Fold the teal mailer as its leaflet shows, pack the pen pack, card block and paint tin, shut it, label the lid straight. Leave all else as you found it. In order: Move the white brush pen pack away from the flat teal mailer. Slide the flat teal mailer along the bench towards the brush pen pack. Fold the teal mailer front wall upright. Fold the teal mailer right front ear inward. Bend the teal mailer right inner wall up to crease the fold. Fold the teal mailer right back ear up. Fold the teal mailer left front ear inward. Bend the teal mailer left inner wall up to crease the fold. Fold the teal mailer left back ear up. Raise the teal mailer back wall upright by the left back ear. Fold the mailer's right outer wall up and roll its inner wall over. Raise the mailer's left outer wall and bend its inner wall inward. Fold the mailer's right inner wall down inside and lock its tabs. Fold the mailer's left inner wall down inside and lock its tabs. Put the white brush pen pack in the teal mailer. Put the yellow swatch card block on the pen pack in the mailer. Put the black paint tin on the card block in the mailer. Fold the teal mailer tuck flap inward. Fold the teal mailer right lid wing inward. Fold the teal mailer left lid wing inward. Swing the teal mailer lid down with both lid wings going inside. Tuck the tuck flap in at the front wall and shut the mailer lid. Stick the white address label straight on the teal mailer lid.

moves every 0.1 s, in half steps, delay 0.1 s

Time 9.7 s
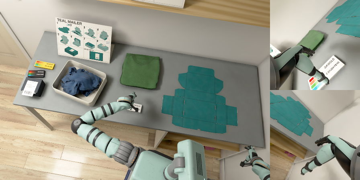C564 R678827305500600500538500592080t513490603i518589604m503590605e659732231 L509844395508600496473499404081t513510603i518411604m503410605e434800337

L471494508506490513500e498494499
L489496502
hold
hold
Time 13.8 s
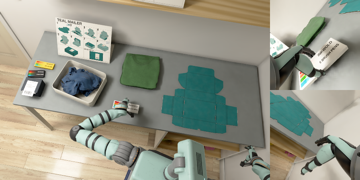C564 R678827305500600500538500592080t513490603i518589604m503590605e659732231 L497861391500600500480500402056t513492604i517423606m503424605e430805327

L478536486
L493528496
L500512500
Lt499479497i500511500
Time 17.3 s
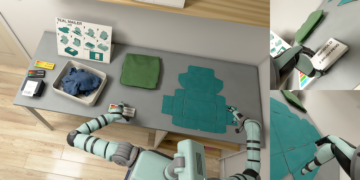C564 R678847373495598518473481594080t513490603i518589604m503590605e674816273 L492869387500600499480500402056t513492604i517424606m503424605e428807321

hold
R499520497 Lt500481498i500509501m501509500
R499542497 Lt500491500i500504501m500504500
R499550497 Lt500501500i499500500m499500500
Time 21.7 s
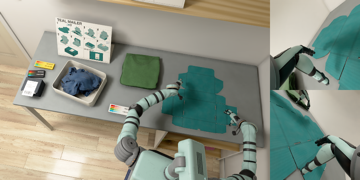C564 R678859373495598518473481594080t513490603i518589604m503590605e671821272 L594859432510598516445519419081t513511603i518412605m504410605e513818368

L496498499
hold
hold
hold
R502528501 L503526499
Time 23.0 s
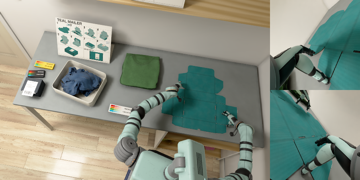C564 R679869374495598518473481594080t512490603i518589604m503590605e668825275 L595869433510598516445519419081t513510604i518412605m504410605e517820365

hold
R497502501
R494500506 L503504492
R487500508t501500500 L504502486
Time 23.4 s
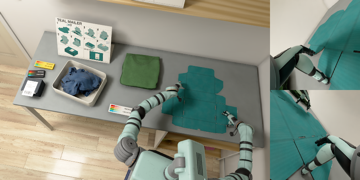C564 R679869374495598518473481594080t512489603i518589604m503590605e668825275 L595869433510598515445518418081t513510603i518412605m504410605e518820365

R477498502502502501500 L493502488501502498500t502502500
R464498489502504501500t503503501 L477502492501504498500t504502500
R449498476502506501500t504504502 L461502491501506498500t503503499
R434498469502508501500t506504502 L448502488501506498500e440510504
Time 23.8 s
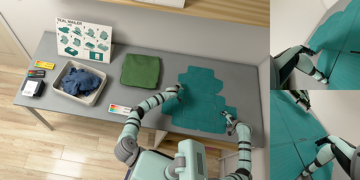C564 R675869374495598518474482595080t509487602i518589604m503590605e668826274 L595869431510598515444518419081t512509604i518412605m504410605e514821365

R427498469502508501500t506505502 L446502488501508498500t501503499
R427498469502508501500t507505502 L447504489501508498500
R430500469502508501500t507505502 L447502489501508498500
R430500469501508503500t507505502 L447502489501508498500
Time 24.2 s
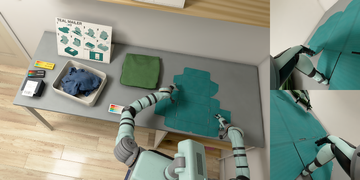C564 R661869367497598518480481596080t511488602i518589604m503590605e668829264 L584869429511598515439519423081t512511603i518412605m504410605e501823366

R427500469501508503500 L447502489501508498500
R427500469500508500500t507505502e468538477 L447502489500508500500t502501500
R427500469500508500500t507506502 L448504488500508500500
R430500471502510501500 L451502487501508498500t503501500
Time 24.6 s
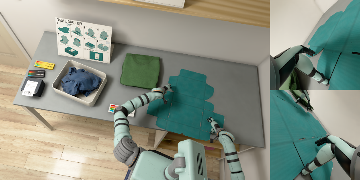C564 R646869360498598518485482597080t512489603i518589604m503590605e663835258 L573869427512598514435519427081t512511603i518412605m504410605e489823365

R443500477502508501500 L459502490501506498500
R459498483502506501500 L471500493498504499500t504501500
R478488486 L483492501
R495476490 L490478505t505500500
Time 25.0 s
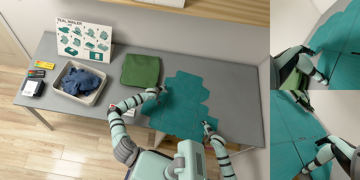C564 R634869355499598519490481598080t513490603i518589604m503590605e657841254 L564869425513598513431519430081t511511603i518412605m504410605e480821364

R500466493 L495464504
R501462496t497498499 L498460499t499499500
R499474497t495496499 L499474497t497499500
hold
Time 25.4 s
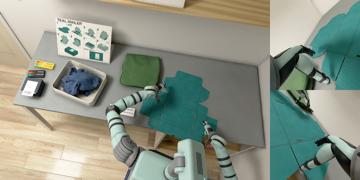C564 R634863354499598519491481598080t518493604i518589604m503590605e659840254 L563863426513598513431519430081t516511603i518412605m504410605e478818365

hold
hold
hold
R499498497
L501496498
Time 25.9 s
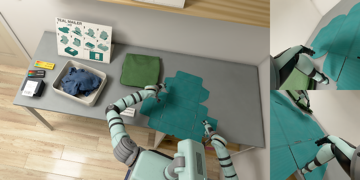C564 R634862354498598519491481598080t513490603i518589604m503590605e659840254 L563862426513598513431519430081t513510603i518412605m504410605e478818365

R501498498
R501498498
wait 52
Li499499499m500503500
Li498499499m499518497
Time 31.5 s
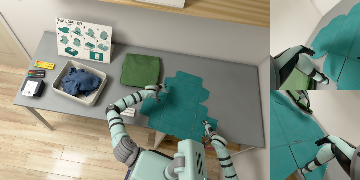C564 R634862354498598519491481598080t513490603i518589604m503590605e659840254 L563862426513598513431519430081t513510603i518412605m504410605e478818366

Li496498499m500541484
Li496497499m501546465
Lm502532462
hold
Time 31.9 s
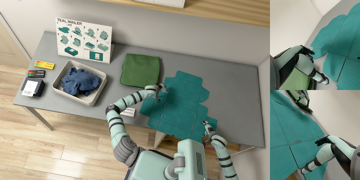C564 R634862354498598519491481598080t513490603i518589604m503590605e659840254 L563862426513598513431519430063t513510603i514412604m504457581e478818366

hold
Lm500501496
hold
Rm500497500
Ri498500500m500480498
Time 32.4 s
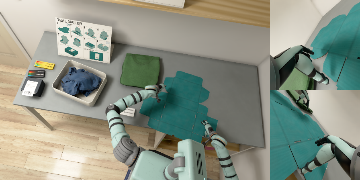C564 R634862354498598519491481598080t513490603i518589604m503590605e659840254 L563862426513598513431519430061t513510603i513411604m505463563e478818366

Ri496500500m500457483
Ri496500500m501453463
Ri497500500m502471463
Rm501489477
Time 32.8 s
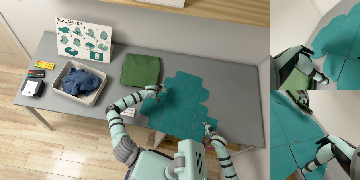C564 R634862354498598519491481598063t513490603i514589604m504541580e659840254 L563862426513598513431519430060t513510603i513411604m505463562e478818366

hold
Rm500499495
R497496498t500501500i500499500 L501496496
R465494484504498501500t500507501i500494501 L517492473498510503500
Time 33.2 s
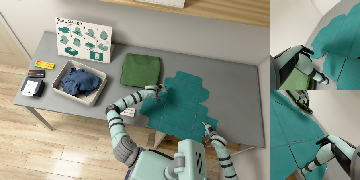C564 R634862354499598519491481598060t513490603i513589604m505537564e659840254 L563862426513598513431519430060t513510603i513411604m505463562e478818366

R425490468509498501500t500510499i500489496 L540488442496522507500
R405488459511498502500t500512494i500485489 L551484426495528508500
R400488459512496503500t500513487i500488487 L552484424493528510500
R399490461513496502500t500511494i500496500 L554486425493528510500
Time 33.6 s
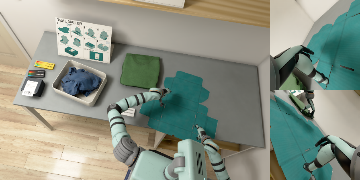C564 R618860347497597525489474596040t514502601i513573598m505537562e652845250 L572860413510599508420513442061t513510603i513411604m505463562e480817367

R404494461512496500500t499499498i500501499 L555486426493528510500
R424514470509496501500t499500497i500499497 L552486427493528510500
R451540480506498502500t499501500i500496498 L552490427493528510500
R476536489t500498499i500501499 L540512445495522508500
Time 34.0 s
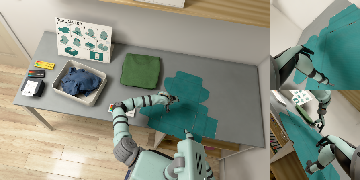C564 R599862340496594533487467593033t513507595i513570594m505537562e638852243 L584858397503600503409504460061t513510603i513411604m505463562e488815369

R494514494t500501497i500500498 L522538469495512504500
Rt500505499i500495498m500500499 L510534485
Rt500499499i500500499m501500500
Rt500500498i500501499 L497498498
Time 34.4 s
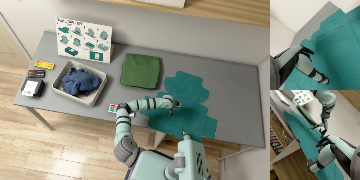C564 R597866339495594534487466593029t513510593i513567592m505537562e635853240 L589864391500600499406500467061t513510603i513411604m505463562e495818369

R498496499m500500501
hold
hold
R494514506503502499500 L498518499
R487532513504504501500 L498538499
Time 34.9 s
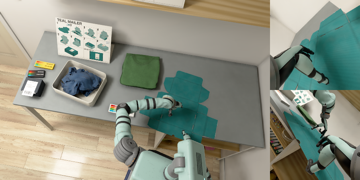C564 R597866339495594534487466593031t513509591i513569591m505537563e635853240 L588864391500600500406500467061t513510603i513411604m505463562e494818369

R483536515504506501500 L498538499
R484532513504506501500 L499528497
R488520507503504499500 L502518497
R497506505 L504520498
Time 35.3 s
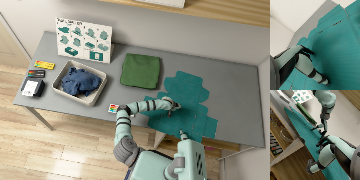C564 R594874343496593537491463592031t513509591i513569591m505537563e629855240 L589871391501600500406500467062t512511603i513411604m505463562e495821367

R509496520 L504522498
R516490537494500501500 Lt503498501
R515474536488500500500
R509456527486500500500 Lt504497501i503499500
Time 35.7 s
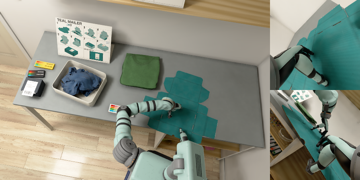C564 R595874347497593536492464593032t513509591i513569591m505537563e630855244 L589871390501600500406501467063t510513602i511412604m505463562e496821367

R507448522490500501500 Lt504496502
R509446523 Lt505495502i504498500
R512450529t499502499
R514458538 Lt505494502i504498500
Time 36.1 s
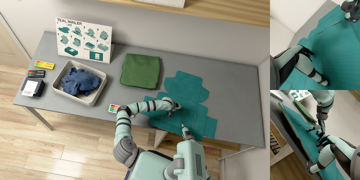C564 R596864351497596529492470595033t514507592i513569591m505537563e629856255 L589871390501600500406501467063t511513602i511412604m505463562e496821367

R515466543t498503499 Lt505494502
R518474545 Li504497500
R519484548 Lt506493502
R519494551 Li504497499
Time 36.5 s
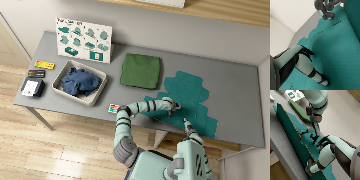C564 R599857360497596529492471595033t513508592i513569591m505537563e630855265 L589871391501600500406501467063t511513602i512412604m505463562e496821367

R519504551t498503498 Lt506492502i504497499
R519512548 Li504497499
R518522543 Lt506493501
R515524536t498502499 Lt506494501
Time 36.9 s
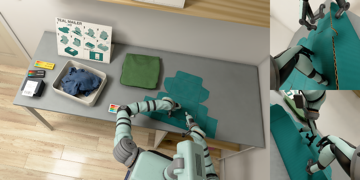C564 R603858371497596529492471595031t513509591i513569591m505537563e632852274 L589871391500600500406500467062t512512602i513412604m505463562e496821367

R510516521
R506508509
hold
Rt498501500 Lt507496501
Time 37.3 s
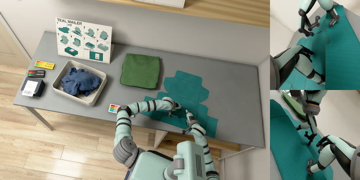C564 R605861375497596529492471595031t513510591i513569591m505537563e633851276 L589871391500600500406500467062t512511602i513411604m505463562e497821367

Lt507495501
Rt498500500
Li504499500
hold
Lt507495501
hold
hold
hold
Li505500500
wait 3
Li504500500
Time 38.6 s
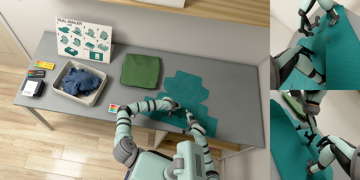C564 R605861375497596529492471595031t513509591i513569591m505537563e633851276 L589871391500600500406500467062t513511602i513411604m505463562e497821367

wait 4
Li504500500
Lt506494501
Rt499502500
hold
Lt505495501
hold
Rt498501500 Li504501500
L501522496500502500500t505494501
hold
hold
L503522495
Lt504495501
hold
Rt498501500 Li504500500
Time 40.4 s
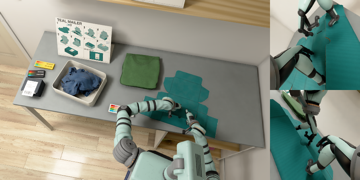C564 R605861375497596529492471595032t513509591i513569591m505537563e633851276 L589871391499600501406500467062t513512602i513411604m505463562e497821367

Rt497501500 Lt504494501
R506508506 Li504500499
R506508509501498498500 Li504499499
hold
R506508506502498501500
Li503499499
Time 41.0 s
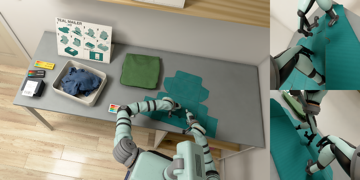C564 R605861375498596529491471595032t514508591i513569591m505537563e633851277 L589871391499600501406499467062t513511602i513410603m505463562e497821367

Rt496503500 Li504499499
Li504498499
hold
Li504498499
Rt495503500 Li504498499
Li504498499
Rt495504500 Li504498499
Li504498499
R506508506 Li504498499
Li504498499
Li504498499
Rt495504499 Li505498499
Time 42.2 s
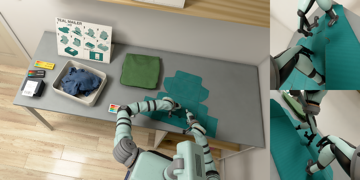C564 R605861375497596529491471595032t513508591i513569591m505537563e633851277 L589871391499600501406499467062t513511602i513410603m505463562e497821367

Li505498499
Li504498499
Li504498499
Li504498499
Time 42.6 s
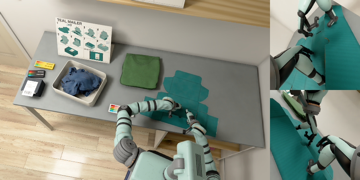C564 R605861375497596529491471595030t512510591i513569591m505537563e634851277 L589871391499600500406499467062t513510602i513409603m505463562e497821367

Rt497502500
hold
Li504499499
Rt498502500 Li504499499
Li504499499
Li504499499
Rt498501500
hold
Rt499501500 Li503499499
hold
hold
hold
hold
Rt499500500 Li503499499
Li503499499
Li503499499
Li504500499
hold
Rt500501500
hold
hold
hold
hold
Rt500500499
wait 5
Rt500499500
hold
hold
hold
R511498486500496500500
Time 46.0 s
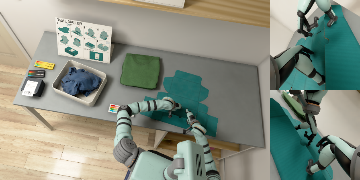C564 R605861376497596529490471595032t513509591i513569591m505537563e634851277 L589871391499600500405499467062t513510602i513409603m505463562e497821367

R529486459500492500500
R541482436502492501500t499500500e554492442 Li503500500
R544486426502490501500e557486430
R541498422500488500500 Li503500499
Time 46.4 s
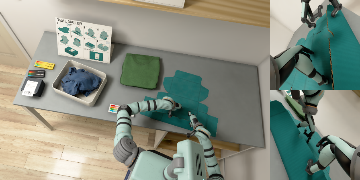C564 R610858368496596529487471595032t513508591i513569591m505537563e641850270 L589871391499600500405499467062t514511602i513409603m505463562e497821367

R539506418499488502500 L499520494499500497500
R526506438499492502500
R511502472498496499500
hold
